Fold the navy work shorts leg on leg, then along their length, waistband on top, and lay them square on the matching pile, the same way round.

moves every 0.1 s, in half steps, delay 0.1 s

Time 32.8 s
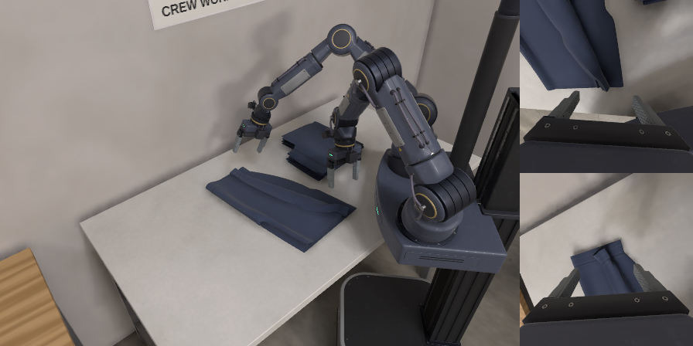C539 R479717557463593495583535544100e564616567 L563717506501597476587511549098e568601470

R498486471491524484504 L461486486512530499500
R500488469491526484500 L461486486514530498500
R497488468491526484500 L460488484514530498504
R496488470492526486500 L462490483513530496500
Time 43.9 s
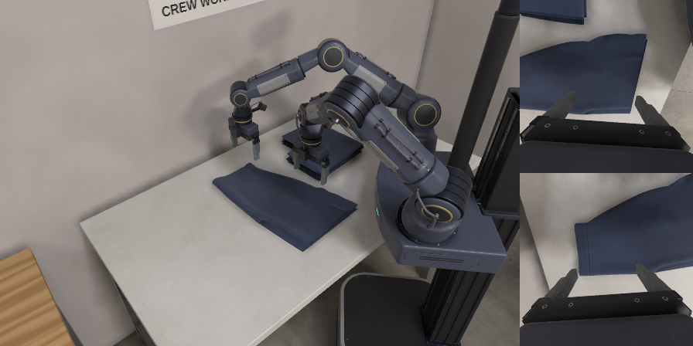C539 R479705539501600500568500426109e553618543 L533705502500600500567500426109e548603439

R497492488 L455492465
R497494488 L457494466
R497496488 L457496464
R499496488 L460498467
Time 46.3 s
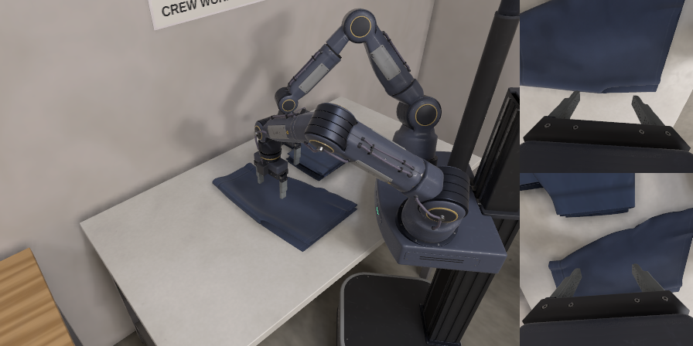C539 R518713538500600500566500425095e572598548 L501713495500600500566499425097e536616435

R562556462 L473554516
R553556467500502500496 L477556515501502502500
R537552475e471516469 L484552511
R522546488e468520467 L491548507
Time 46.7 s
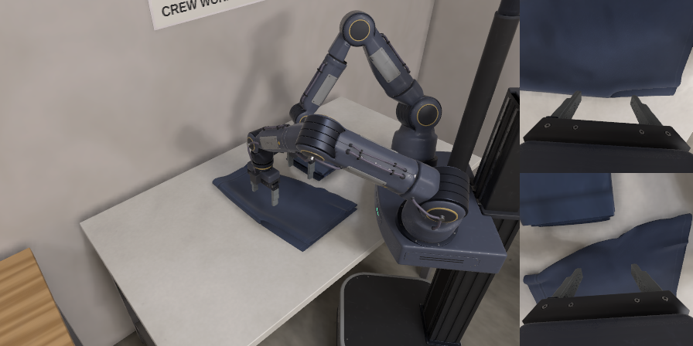C539 R530725531500600500565500424091e570598543 L495725498500600500565500424092e532626440

R509542495 L496542501
R503540497 L502540499
R502538499 L502536499
R502534499 L502534499
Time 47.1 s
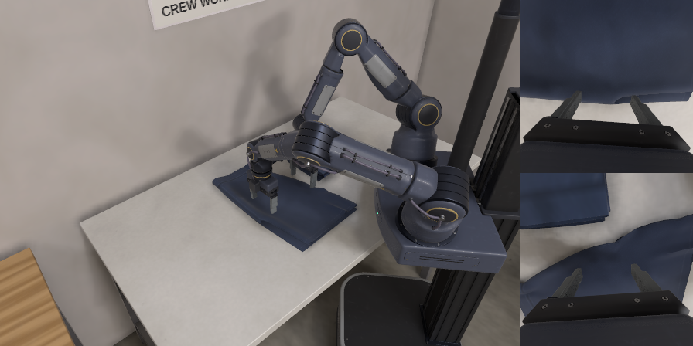C539 R531734530500600500565500424091e564603538 L495734499500600500565500424092e530632443

R502530499 L502530499
R501528498 L502528499
R502524499e480520489 L502524499
R502520499e484518488 L502522499
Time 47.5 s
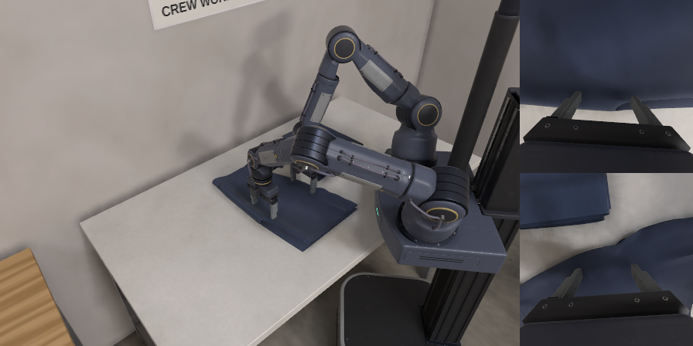C539 R531740530500600500565500424091e559608537 L495740499500600500565500424092e528636444

R502512499e490512492 L502512499
hold
L502498499500500500497
hold
hold
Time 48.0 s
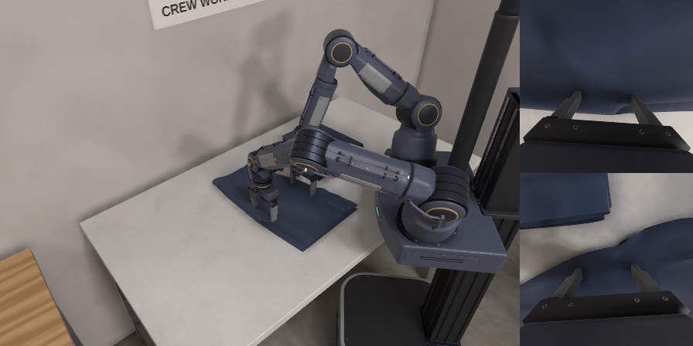C539 R531743530500600500565500424091e557610535 L495743499500600500565500424092e528638445

L502498499500500500496
L502498499500500500508
hold
hold
R502500499 L502500499
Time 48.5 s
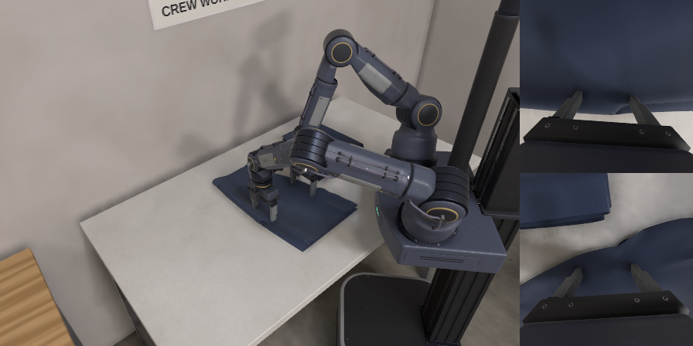C539 R531743530500600500565500424091e557610535 L495743499500600500565500424088e528638445

R502502499 L502504499
R502506499 L501508498
R499506498 L501508498
R499506498 L502508499
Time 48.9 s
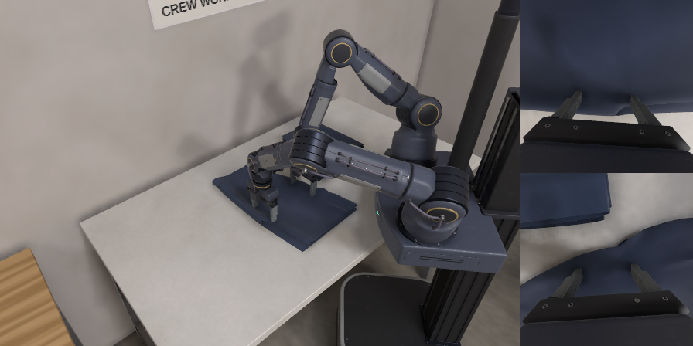C539 R531743530500600500565500424091e557610535 L495744499500600500565500424090e528638445

R502506499 L502508499
R502506499 L502510499
R502506499 L502510499
R502506499
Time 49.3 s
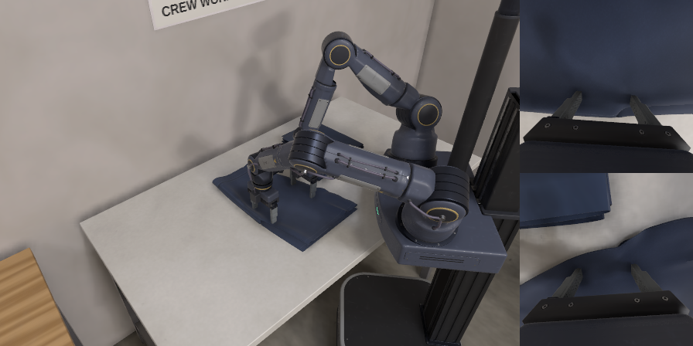C539 R531745530500600500565500424091e556611534 L494745499500600500565500424090e527639445

R502506499
R502506499
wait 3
L504506499
hold
R502504499500500500495 L502506499500500500496
hold
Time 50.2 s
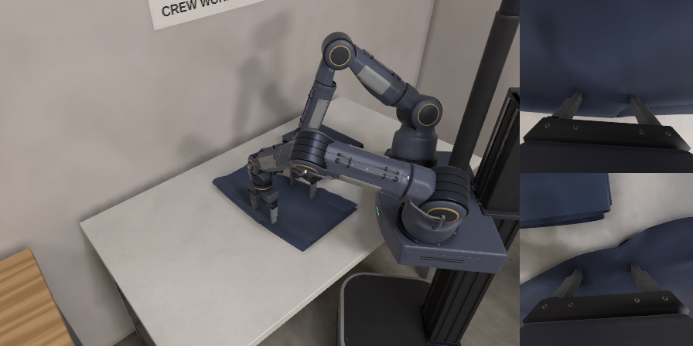C539 R531745530500600500565500424091e556612535 L495745499500600500565500424090e527639445

hold
hold
hold
L503508497
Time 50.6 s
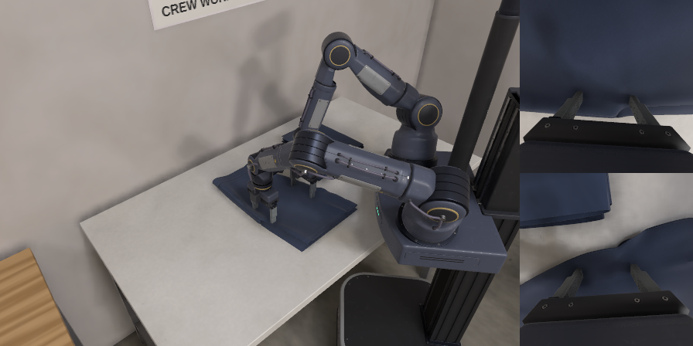C539 R531745530500600500565500424086e556612535 L494745499500600500565500424086e527640445

R502504499500500500495 L503508497500500500495
hold
R502506501
hold
R502504499500500500495 L504506499500500500494
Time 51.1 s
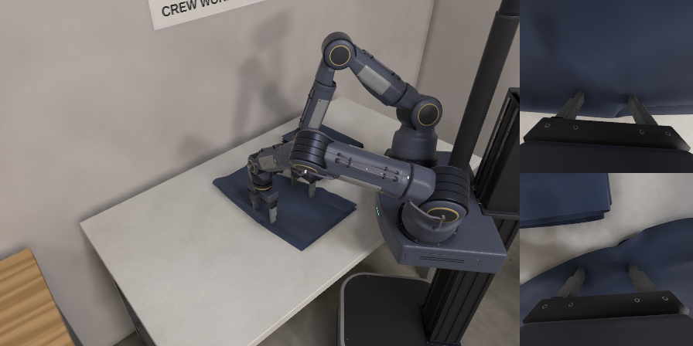C539 R531745530500600500565500424082e556612535 L494745499500600500565500424082e527639445

hold
L502508499
R502506499
R502506499500500500494 L504508499500500500495
hold
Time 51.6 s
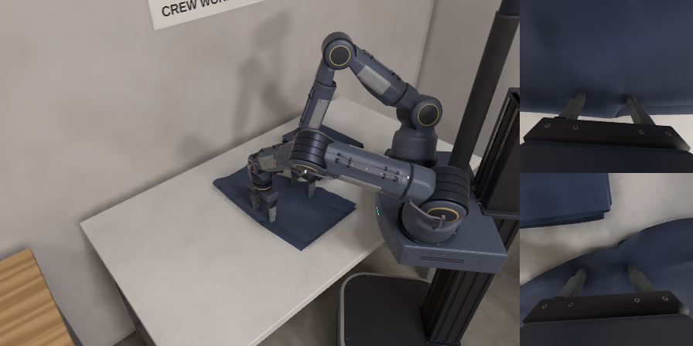C539 R531745530499600500565500424077e556612535 L494745499500600500565500424076e527639445

L503506497
R504504501
R504504501500500500495 L503508497500500500495
hold
R502506501
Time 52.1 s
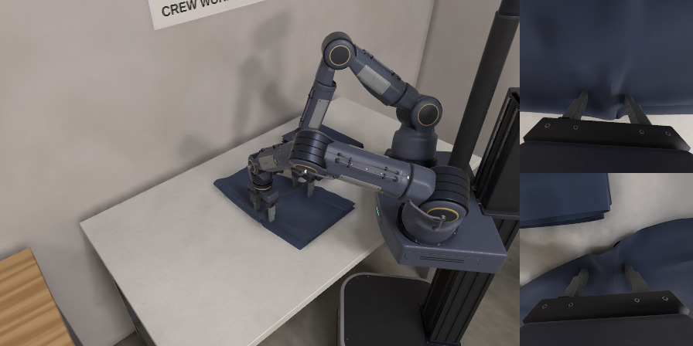C539 R531745530499600499565500424068e556612535 L495745499500600500565500424068e527639445

hold
R502506499501500498495 L502508499500500500495
hold
R502504499500500500500
hold
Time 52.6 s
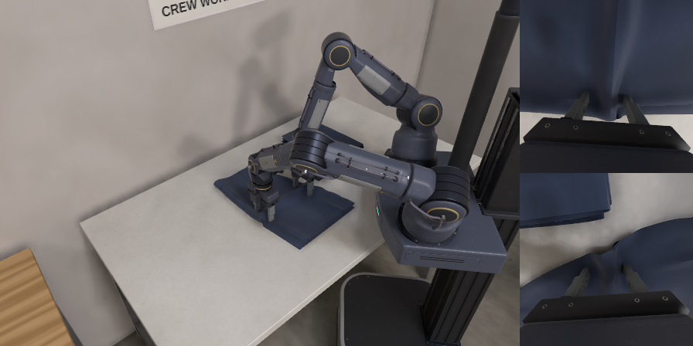C539 R531745530500600500565500424063e555612534 L495745499500600500565500424063e527639445

R502506501500500500495 L503508497500500500495
hold
hold
hold
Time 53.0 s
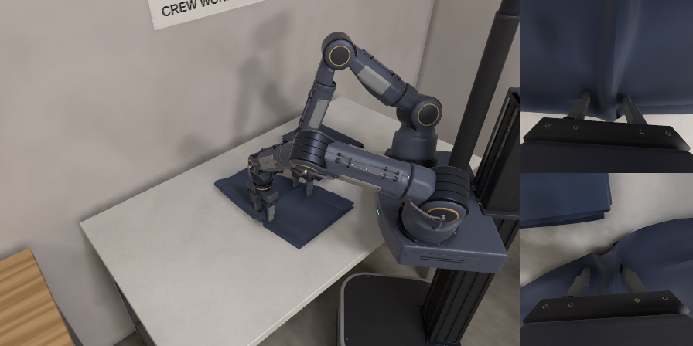C539 R531745530500600500565500424059e556612535 L495745499500600500565501424058e527639445

R504506501500500500495 L501508498500500500495
hold
hold
hold
R504504499500500500495 L501508498500500500495
